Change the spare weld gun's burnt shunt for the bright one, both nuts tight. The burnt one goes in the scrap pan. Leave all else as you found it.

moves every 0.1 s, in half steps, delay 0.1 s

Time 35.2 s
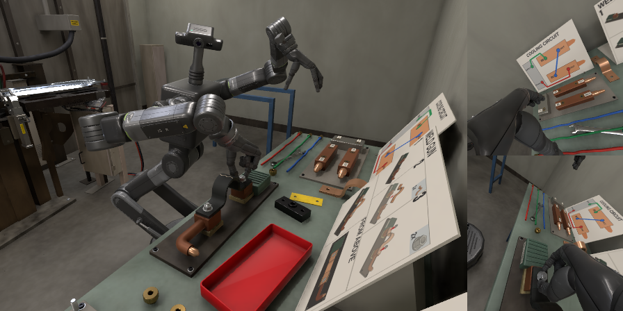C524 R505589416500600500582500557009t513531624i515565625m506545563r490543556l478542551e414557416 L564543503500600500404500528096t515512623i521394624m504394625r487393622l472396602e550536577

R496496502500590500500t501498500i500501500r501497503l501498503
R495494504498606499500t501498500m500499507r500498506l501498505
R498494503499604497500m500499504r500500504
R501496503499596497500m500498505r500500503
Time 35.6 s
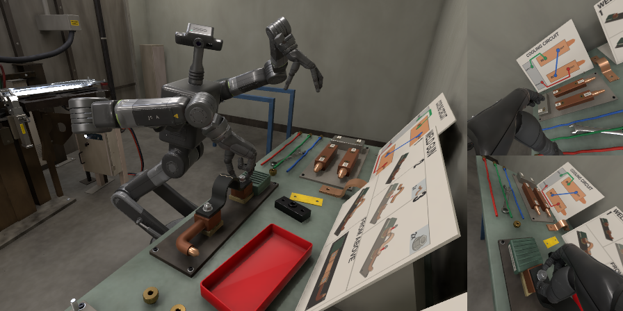C524 R505589415499600500600501505012t514529624i516567625m506544568r490540561l479539555e406548422 L564543503500600500404500528096t515512623i521394624m504394625r487393622l472396602e550536576

R501498503500594500500m500499504r500500502l500500502
R501498503500592500500r500500502e520430520
R501498503500596500500r500500502l500500502e537452502
R501496503499598497500m500501502r500500502
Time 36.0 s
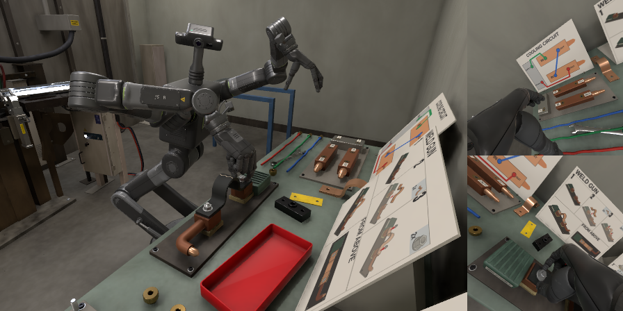C524 R505589415499600500584501446011t514528624i516567625m506543572r490540563l478539557e405534427 L564543503500600500404500528096t515512623i521394624m504394625r487393622l472396602e550536576

R501496503499604497500t501499501r500500502l500500501e574482473
R499496502500606500500e591484468
R499498502500610500500l501500501
R499498502500614500500
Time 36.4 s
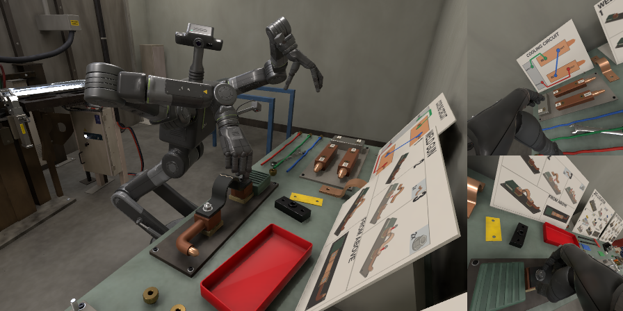C524 R505589415500600500530500405013t515527625i516567625m507544573r490540565l478539559e418529424 L564543503500600500404500528096t515512623i521394624m504394625r487393622l472396602e550536576

R501498503500620500500m500500501
R501498503500622500500
R499498502500624500500t500505500i500497500
R499498502500626500500t500506500i500495500
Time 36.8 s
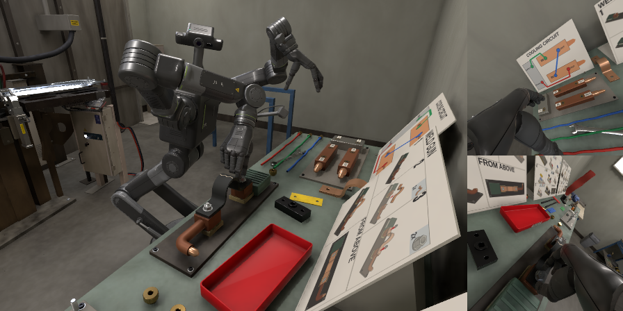C524 R505589415500600500453500412012t515527625i516567625m507544574r490540566l479539559e441517426 L564543503500600500404500528096t515512623i521394624m504394625r487393622l472396602e550536576

R499498502500614500500t500506500i500495500
R499498502500572500500t500501499i500495500
R496498502500530500500i500495500
R496496502t501505499i500497499
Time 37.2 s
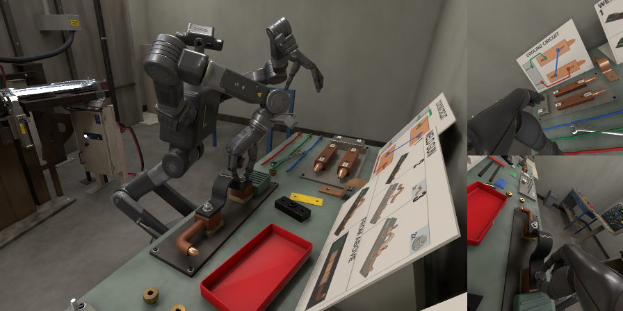C524 R506589415499600500410499457006t514531625i515561626m507544574r490540566l479539559e456514430 L564543503500600500404500528096t515512623i521394624m504394625r487393622l472396602e550536576

Rt501510498i501494498m500500498r500500499l500500499
Rt501515496i501491496m500500497r500500497l500500497
Rt501515496m500500497
Ri502490497m500500497r500500497l501500497
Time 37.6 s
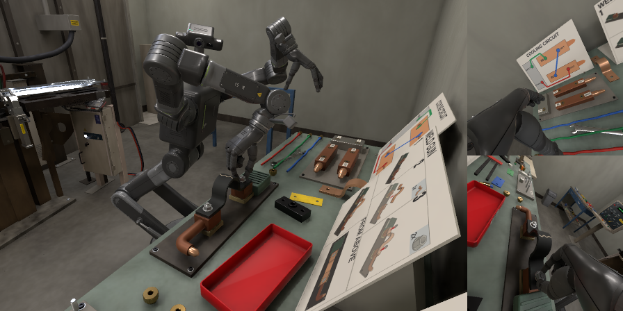C524 R506589415499600500409500458004t515533624i516560625m507544572r490540563l479539557e456514430 L564543503500600500404500528096t515512623i521394624m504394625r487393622l472396602e550536576

R496498502500472500500t502513496m500500497r500500497
R496498502500426500500m500500497l501501498
R497496501501390498500m500500497r500500497l500500498
R497496501501378498500
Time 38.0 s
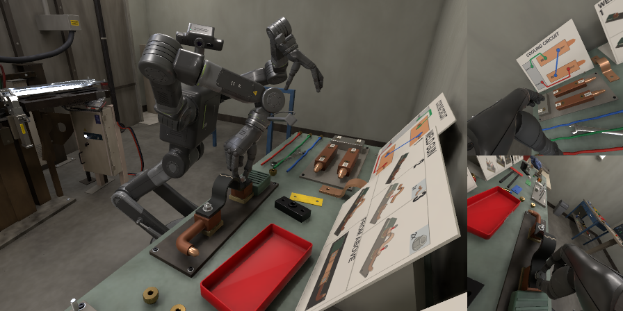C524 R505589416499600500426500433004t516533624i516560625m507544569r490540561l479540554e453514429 L564543503500600500404500528096t515512623i521394624m504394625r487393622l472396602e550536576

R497498501498376499500t500512496m500500497r500501497l500500498
R499498502498378499500
R500498504498380499500m500500497e378580472
R500498504500382500500i501489496r499501499l500501499e384546504
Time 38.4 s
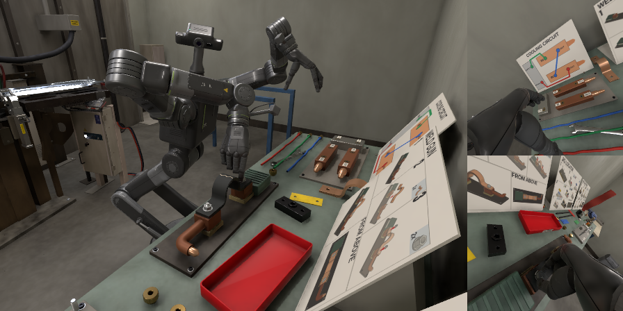C524 R505589415500600500499500400003t515534624i516561626m507544565r490541557l479540552e433522424 L564543503500600500404500528096t515512623i521394624m504394625r487393622l472396602e550536576

R500498504499388502500e394524525
R498496503499392502500t501511497m500501499r500501499l500501499
R500498504500398500500
R498498503501402498500
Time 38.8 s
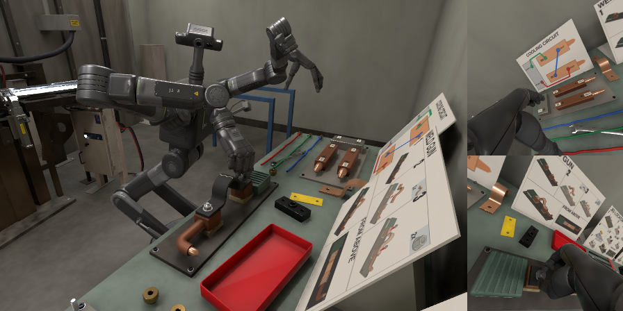C524 R505589415499600500568500426003t515535624i515562626m507545563r490542557l478541551e412530426 L564543503500600500404500528096t515512623i521394624m504394625r487393622l472396602e550537576

R498498503501406498500
R498498503501408498500e479568484
R498496503502406501500
R498496503502402501500
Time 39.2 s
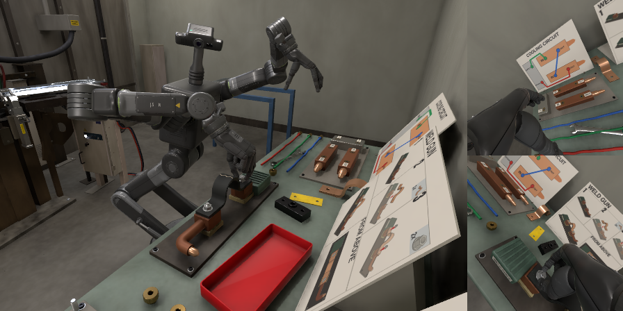C524 R505589415500600499598500480003t513535624i515562625m507545563r490542556l478541551e404540426 L564543503500600500404500528096t515512623i521394624m504394625r487393622l472396602e550536576

R498494503502392501500
R497492505500386500500
R497486505500414500500
R497480505500456500500t504510498i502487496r499501499l500501500
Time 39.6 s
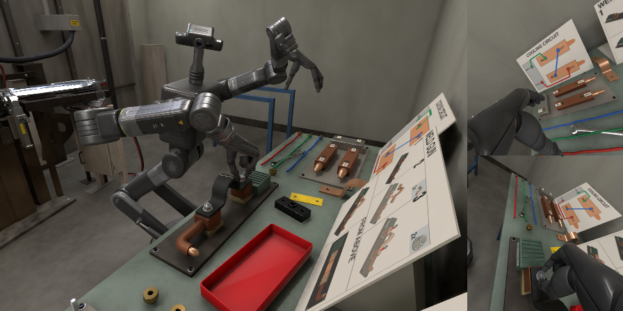C524 R505589415500600500587500549003t513535624i515562625m507545563r490542556l478541551e410554418 L564543502500600500404500528096t515512623i521394624m504394625r487393622l472396602e550536577

R497474505
R495470504
R497478501
R498488499
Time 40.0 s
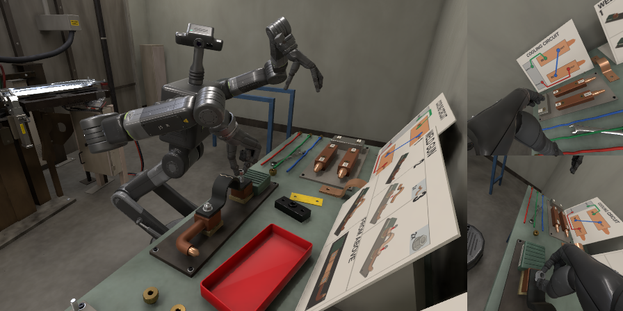C524 R505584416500600500581500558004t515533625i516560625m507545563r490543556l478542551e415558415 L564543503500600500404500528096t515512623i521394624m504394625r487393622l472396602e550536577

hold
hold
hold
R522492514500508500500
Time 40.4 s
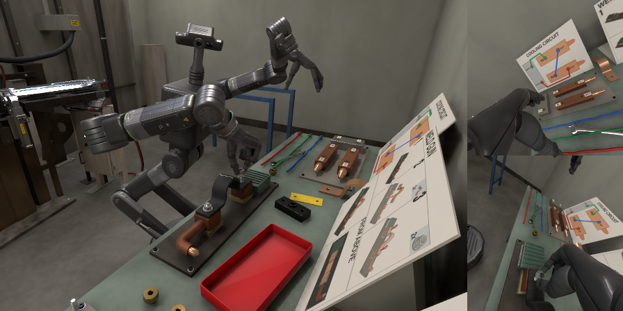C524 R505584415500600500582500558004t515533625i516560625m507545563r490543556l478542551e416558415 L564543503500600500404500528096t515512623i521394624m504394625r487393622l472396602e550536576

R546490524500516500500
R574492537500528500500
R591496543500538500500
R607496551498548499500
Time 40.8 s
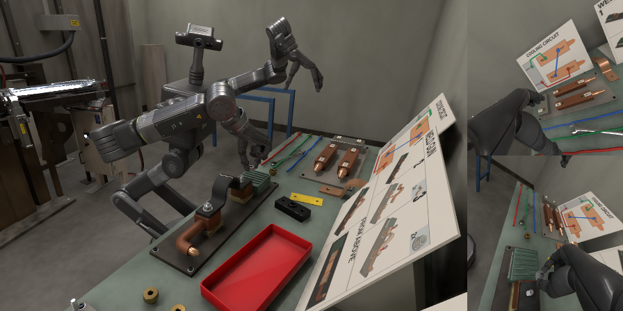C524 R515583420499600500588500547004t515533625i516560625m507545563r490543556l478542551e422562413 L564543503500600500404500528096t515512623i521394624m504394625r487393622l472396602e550536576

R617496555498552499500t501512496i502489496e625556486
R618500556498554499500e630544497
R611508553498550499500
R585534545498548499500
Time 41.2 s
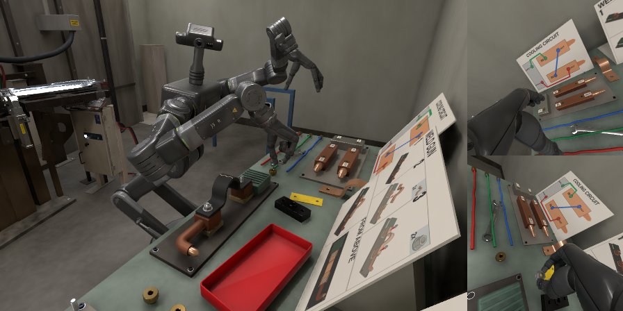C524 R540584431499600500599501510004t515534625i516561625m507545563r490543556l478542551e452575410 L564543503500600500404500528096t515512623i521394624m504394625r487393622l472396602e550536576

R556560528498542499500
R526574514498534499500
R507572507499524497500
R498562503499514497500
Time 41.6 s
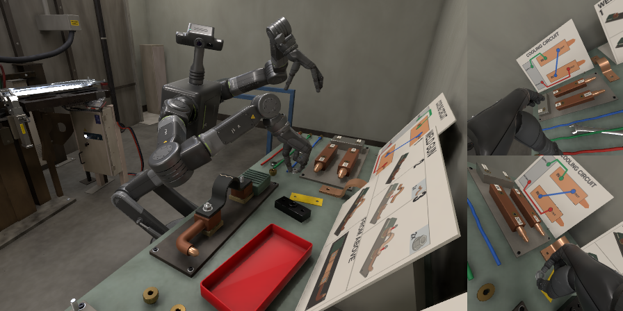C524 R548595434500600500599500488004t515534625i516561625m507545563r490543556l478542551e458579411 L564543503500600500404500528096t515512623i521394624m504394625r487393622l472396602e550536576

R497552501500506500500
R499538502500504500500
R499526502500506500500t500509498i501492498
R498512503500502500500t500503499i500497499
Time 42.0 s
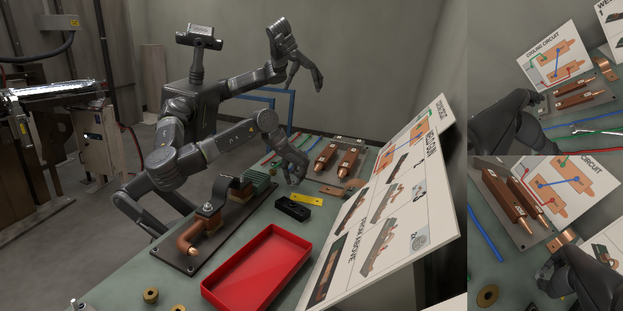C524 R548605434500600500599500483004t515534625i516561625m507545563r490543556l478542551e454581411 L564543503500600500404500528096t515512623i521394624m504394625r487393622l472396602e550536576

R499502502500496500500t500499500i500501500
Ri500501500
R499498502t500498500i500502500
Rt500498500i500502500
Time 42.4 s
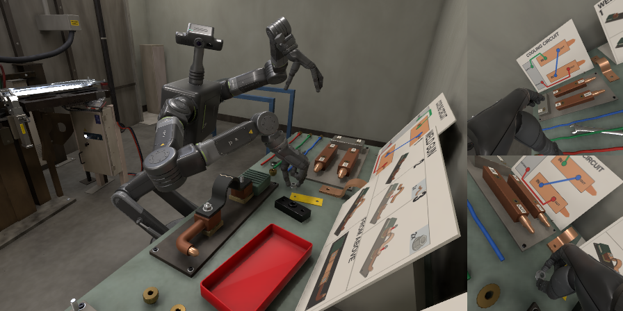C524 R548606434500600500599500484007t515532625i516563625m507545563r490543556l478542551e454582411 L564543503500600500404500528096t515512623i521394624m504394625r487393622l472396602e550536576

Rt500492500i500505500m500500502r500499501l500499501
Rt501490500i500506500m500501504r500499502l500500503
Rt500490499i499504500m500498507r500498506l500499504
Rt500494499m499498508r500499504l501498506
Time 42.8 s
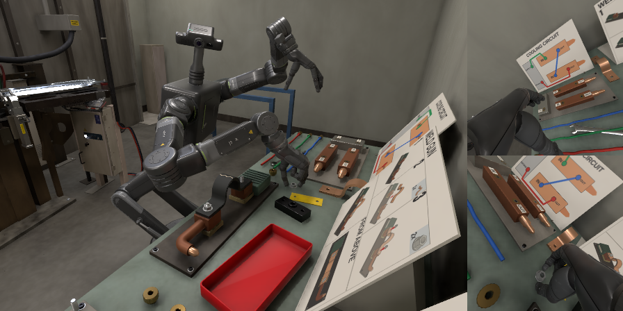C524 R548606434500600500599500484017t515524625i515568625m507545566r490542558l478542553e454582411 L564543503500600500404500528096t515512623i521394624m504394625r487393622l472396602e550536576

Rt500499500r501498504
Rt500503500r501498503l500500502e507518504
Rm500501502r500499503l500500502e511532509
Re514540511
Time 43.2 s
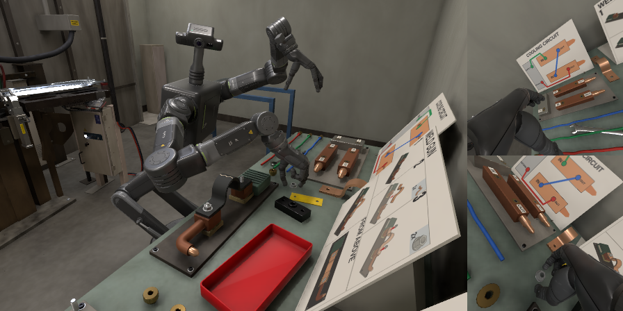C524 R548606434500600500599500484018t515523624i515569625m506543573r491539563l478540558e454583412 L564543503500600500404500528096t515512623i521394624m504394625r487393622l472396602e550536576

Rt500499500r500501502l501499502e513540513
R498482503t500501500i500499500m500500501r500501502
R498456503t500504499i501495499m500500499r500501501l501500500
R499424502t500508499i501491498m500500497r500501498l500500497
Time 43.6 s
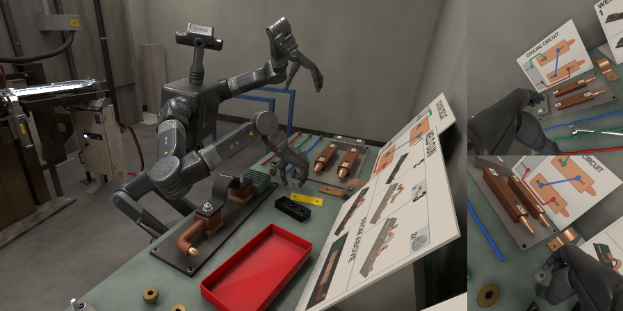C524 R548604434500600500599500484018t515524624i515569625m506544574r490540566l479539560e456590414 L564543503500600500404500528096t515512623i521394624m504394625r487393622l472396602e550536576

R499404502t501510498i502489497r500500497l501500497
R496388500t500497501i500503501m500500502r500500501l500500501
R487378494t500499501i500502501m500500502r500500502l500500501
R463390472t499497502i498505502m500500502l500500502
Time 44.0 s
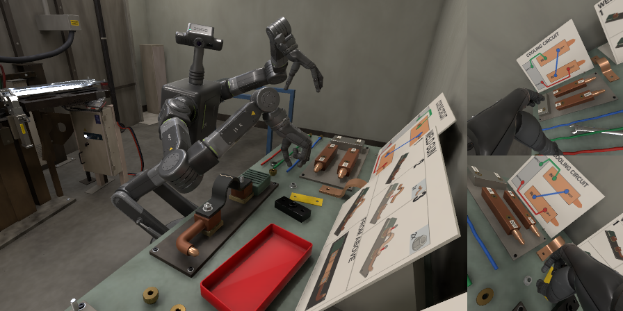C524 R547586434500600500599500484010t515529623i516564624m506543573r490540565l479539559e463585414 L564543503500600500404500528096t515512623i521394624m504394625r487393622l472396602e550536576

R432418447t500502500i499499500
R404456423t500499500i499502500m500500501
R394482417i500501500
R399496420
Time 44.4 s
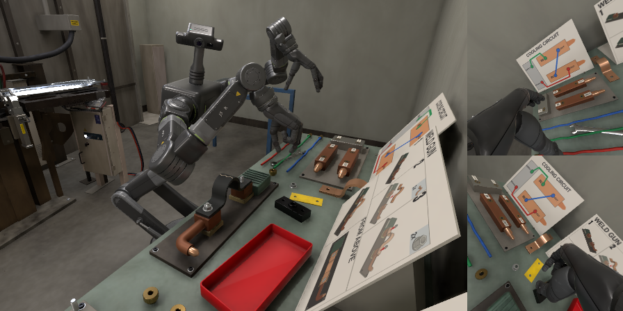C524 R534572423500600500599500484011t515528624i515566625m506543574r490540566l479539560e458577411 L564543503500600500404500528096t515512623i521394624m504394625r487393622l472396602e550536576

R414498434
R428496445
R438496452499516502500e373406521
R447494460499544502500e392404529
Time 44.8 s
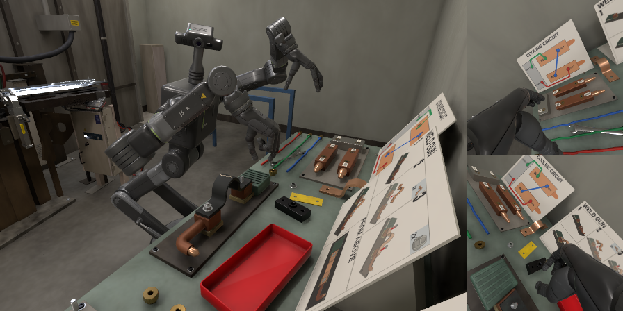C524 R518573410500600500599500484012t515527624i515566625m506543574r490540566l479539560e432569410 L564543503500600500404500528096t515512623i521394624m504394625r487393622l472396602e550536577

R458496469500568500500e428424528
R465498473500578500500e459452519
R467498474500580500500e481470512
R465496473498582499500e494480506
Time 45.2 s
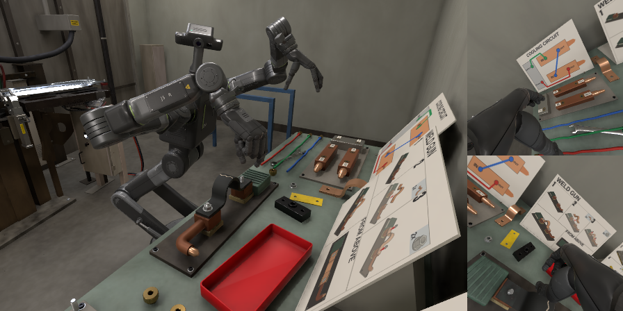C524 R510572403500600500582500443012t515527624i515566625m506543574r490540566l479539560e417554415 L564543503500600500404500528096t515512623i521394624m504394625r487393622l472396602e550536577

R465496473498582499500
R465496473500582500500
R464498475500582500500e515466502
R464498475499582502500e509430515
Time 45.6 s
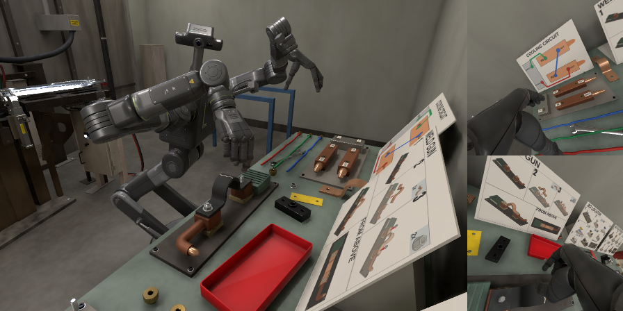C524 R503572397501600500540500408012t515527624i515566625m506543574r490540566l479539560e417550416 L564543503500600500404500528096t515512623i521394624m504394625r487393622l472396602e550536576

R464496475499580502500e511402528
R464496475499580502500e519396533
R465496473500582500500e529400537
R465498473500580500500e538410538
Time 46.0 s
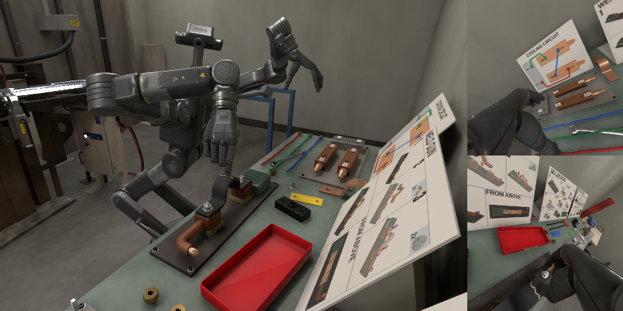C524 R495572391500600500480500402012t515527624i515566625m506543574r490540566l479539560e421530422 L564543503500600500404500528096t515512623i521394624m504394625r487393622l472396602e550536577

R465500473500582500500e546420536
R464500475500582500500e552430533
R464502475500582500500e555452521
R466508476500582500500e554474508
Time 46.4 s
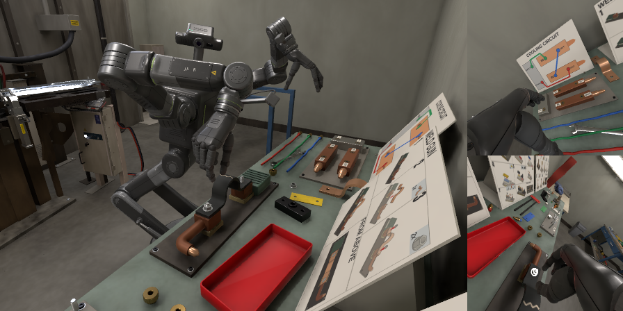C524 R489573386500600500437500422012t515527624i515566625m506543574r490540566l479539560e428518427 L564543503500600500404500528096t515512623i521394624m504394625r487393622l472396602e550536576

R471518479500580500500e561482505
R477526483499580502500e564492500
R485532490499572502500e556506493
R492538497500560500500
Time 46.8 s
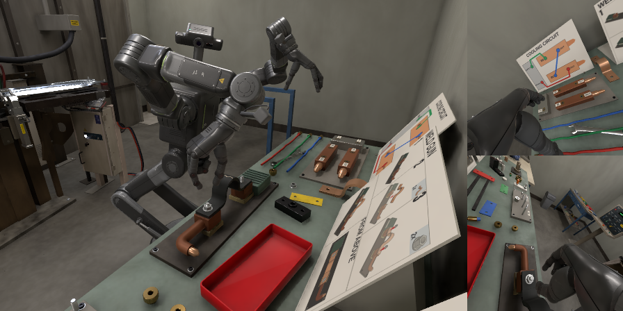C524 R484577382500600500406500466012t515527624i515566625m506543574r490540566l479539560e440514429 L564543503500600500404500528096t515512623i521394624m504394625r487393622l472396602e550536576

R494532501498540499500
R496516502500520500500
R498502503500506500500
hold
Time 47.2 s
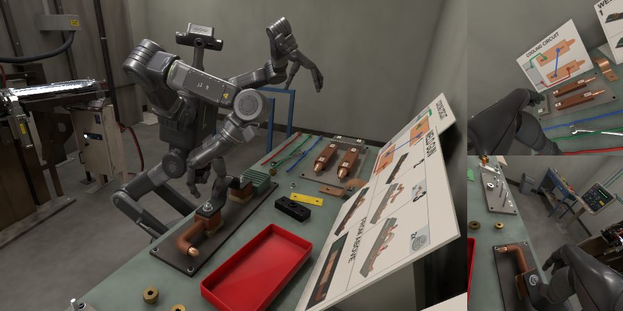C524 R484583382500600500401500489012t515527624i515566625m506543574r490540566l479539560e445517426 L564543502500600500404500528096t515512623i521394624m504394625r487393622l472396602e550536576

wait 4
R499498502
hold
hold
R501508503
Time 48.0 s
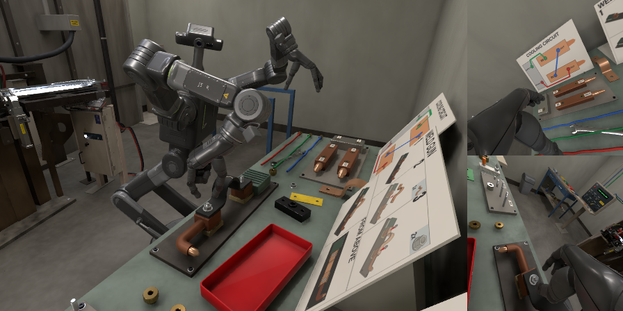C524 R484583382500600500401500489012t515527624i515566625m506543574r490540566l479539560e446517426 L564543503500600500404500528096t515512623i521394624m504394625r487393622l472396602e550536576

R501520503
R501528503
R502526501
R499522502500504500500e509506496
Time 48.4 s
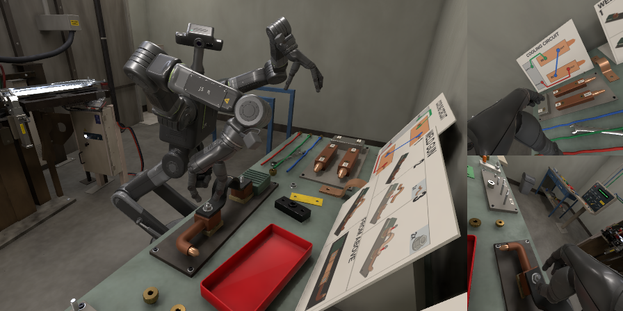C524 R484586381500600500401500489012t515527624i515566625m506543574r490540566l479539560e446518425 L564543503500600500404500528096t515512623i521394624m504394625r487393622l472396602e550536576

R498516503t500502500i500498500e512500500
R498508503t500505500i500496500e509498501
R499500502498496499500i500496500e502498501
Rt500504500i500495500
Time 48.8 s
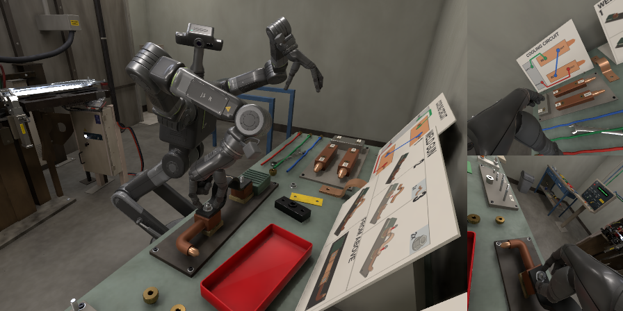C524 R484590381499600500400499491008t515530624i515564625m506543574r490540566l479539560e448518425 L564543503500600500404500528096t515512623i521394624m504394625r487393622l472396602e550536577

Rt500504500i501495500
Rt500499500i500497500
Rt500504499i500496499l500500499
Rt501508497i501492497m500500497r500500498l500500498
Rt501512496i502489496r500500497l501500497
Rt501511497m500500497r500500497
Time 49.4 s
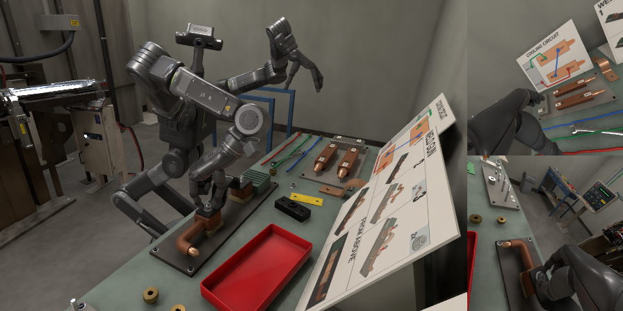C524 R484590381500600500401500489005t515532624i515561626m506543574r490540565l479539559e448518425 L564543503500600500404500528096t515512623i521394624m504394625r487393622l472396602e550536576

R500498504500476500500m500500497r500500497l501501497
R499496502500432500500m500500497r500500497
R499496502500396500500i502489496m500500497r500500497l500500498
R499496502500380500500t499510497m500500497r500500497l500500498
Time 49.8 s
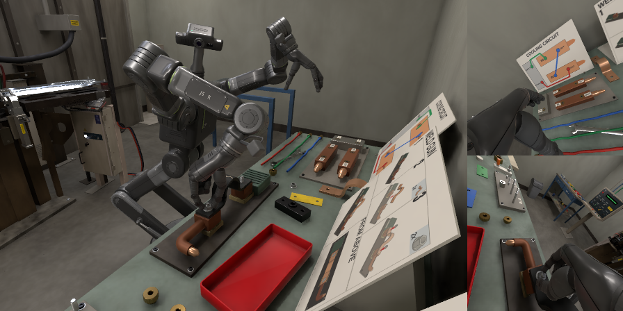C524 R484590381500600500407500463004t517533624i515561625m507544569r490540561l479540555e440517427 L564543503500600500404500528096t515512623i521394624m504394625r487393622l472396602e550536576

R499498502500376500500e392504517
R499496502500378500500m500500497r499501497l500501498
R498496503500376500500e384518526
R500496504500378500500t500511497i501490497m500500497l500501498
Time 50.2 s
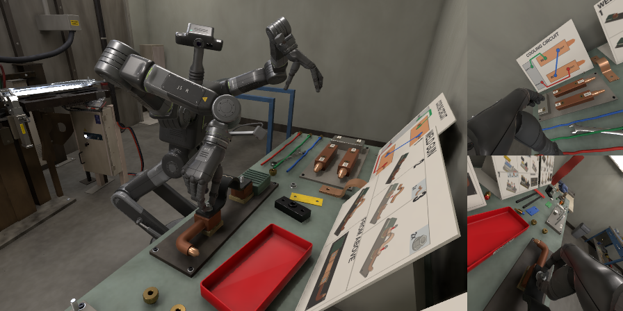C524 R484590381500600500455500411004t516533624i516560625m507544566r490540558l479540553e424518429 L564543503500600500404500528096t515512623i521394624m504394625r487393622l472396602e550536576

R500496504498384499500
R500498504498392499500m500501498r500502499l500501499
R499496502500398500500
R499496502500404500500
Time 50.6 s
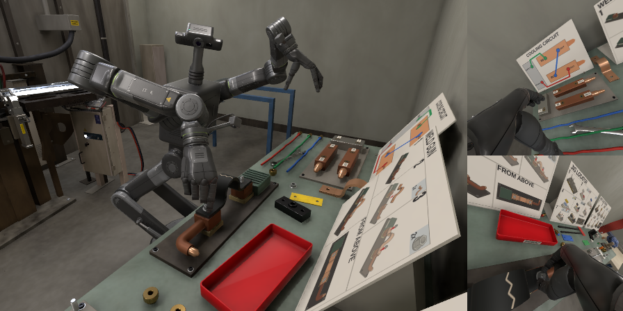C524 R484590381500600500531500405004t515534624i515561625m507544563r490542556l478541551e405524434 L564543503500600500404500528096t515512623i521394624m504394625r487393622l472396602e550536576

R499496502500406500500e455584486
R499498502498408499500
R499498502500404500500
R499498502500402500500
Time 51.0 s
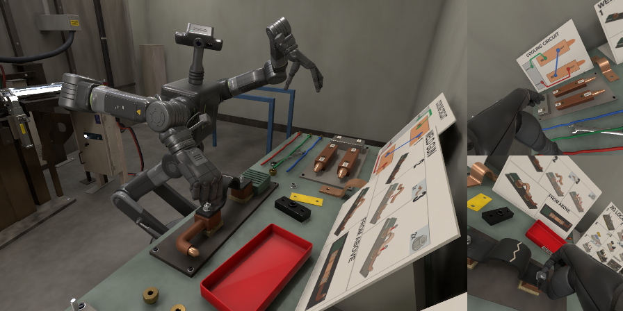C524 R484590381500600500581500442004t515533624i515561625m507545562r490543556l478542551e396538432 L564543503500600500404500528096t515512623i521394624m504394625r487393622l472396602e550536576

R501498503500394500500
R501496503500388500500t500508497i502490497
R501496503498412499500t500503499i501496499
R501498503498452499500t500499500i500501500
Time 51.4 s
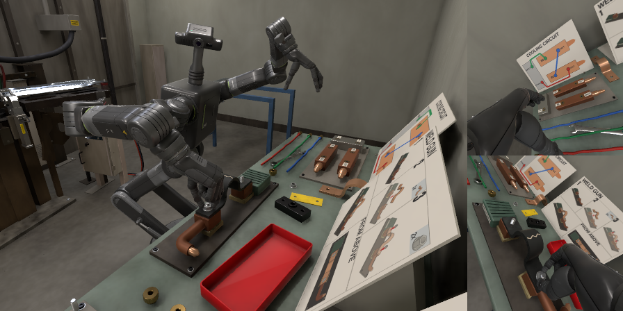C524 R484590381500600501600500507004t515533624i515561625m507545562r490543556l478542551e401552424 L564543503500600500404500528096t515512623i521394624m504394625r487393622l472396602e550536577

R498496503499484502500
Rt499500500i499503500
R499498502t500499500i500503500
R499500502499504502500t500498500i500503500
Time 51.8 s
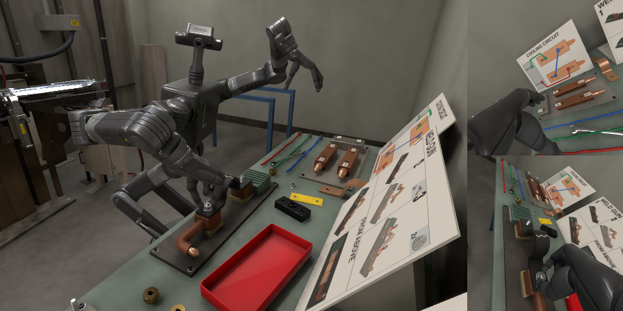C524 R484590382500600500596499529008t516531624i515563625m507545562r490543556l478542551e405555421 L564543503500600500404500528096t515512623i521394624m504394625r487393622l472396602e550536577

R499498502499538502500t500497500
R497498501499582502500t500498500
R496496502498608499500m500499503r500499502l500499501
R497496505498606499500
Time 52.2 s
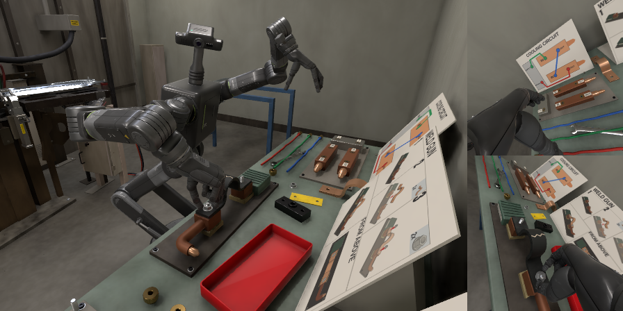C524 R484590381499600500600501504012t516528624i515565625m507545562r490543556l478542551e401552424 L564543502500600500404500528096t515512623i521394624m504394625r487393622l472396602e550536577

R500496504499600497500l500500501e482428540
R501498503498596499500m500500502r500500502l500500501
R502498501498594499500m500500502l501498505
R502496504498594499500m500500507r500499506l501499504e534434510
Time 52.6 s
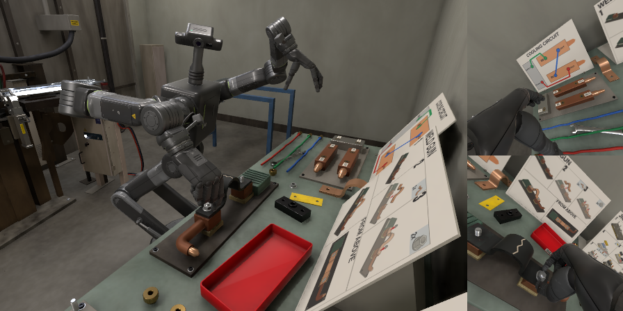C524 R484590381499600500580501440011t516528624i515566625m507544566r490542558l478541552e396538433 L564543503500600500404500528096t515512623i521394624m504394625r487393622l472396602e550536577

R501496503501596498500l500500502e543460492
R502496501499600497500m499500505r500499504l500500502
R500498500500610500500r500500502
R502498501500618500500m500500502r500500502
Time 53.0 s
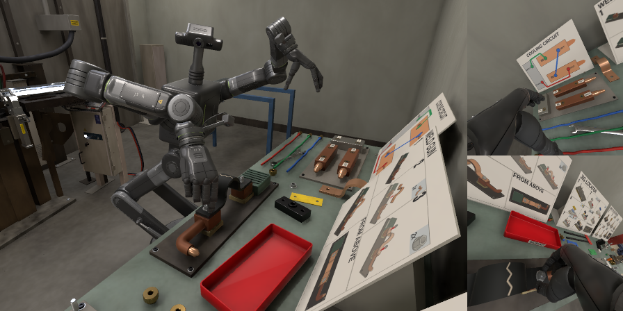C524 R484590382500600500529500404011t516528624i515566625m507544572r490541564l478540556e403527432 L564543503500600500404500528096t515512623i521394624m504394625r487393622l472396602e550536576

R501498503500624500500t499499500m500500501l500500502
R501498503500626500500
R498498503500624500500l501500501e609494470
R496498502502626501500t500504500i500497500l501500501e617470491
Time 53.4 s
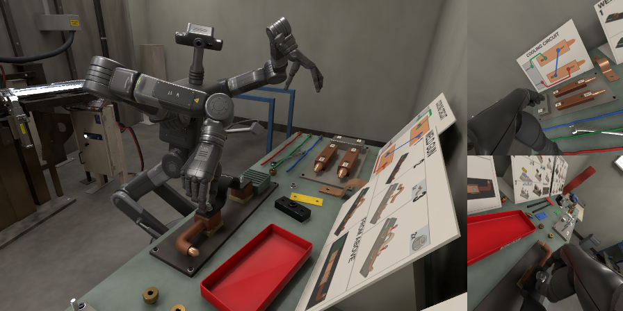C524 R485590381500600500451500413012t515528624i515566625m506543574r490540566l478540559e422526424 L564543503500600500404500528096t515512623i521394624m504394625r487393622l472396602e550536576

R498498503502624501500t500505500i500496500e621456510
R500496504500612500500t500505500i500495500e611464516
R501496503498572499500t500499500i500495500
R499496502t500501500i500499500
